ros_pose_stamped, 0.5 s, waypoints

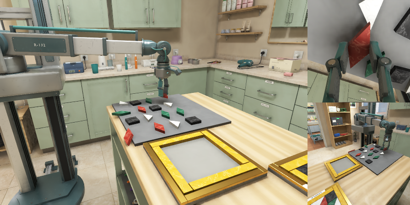R 241 703 69, 0 0 -100, 50 -87 0, 33. Base. Camera 1094 317 346, -88 34 -33, 37 93 -3
pose: {position: {x: 0.2409, y: 0.7028, z: 0.0688}, orientation: {x: -0.966, y: -0.257, z: 0.001, w: 0.001}}
gripper: {position: 0.0327}
base: {forward: 0.0000, left: 0.0000, turn_left: 0.000}

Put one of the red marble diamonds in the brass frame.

pose: {position: {x: 0.4561, y: 0.6593, z: 0.0695}, orientation: {x: -0.992, y: -0.129, z: 0.002, w: 0.002}}
gripper: {position: 0.0240}
base: {forward: 0.0002, left: 0.0000, turn_left: 0.000}
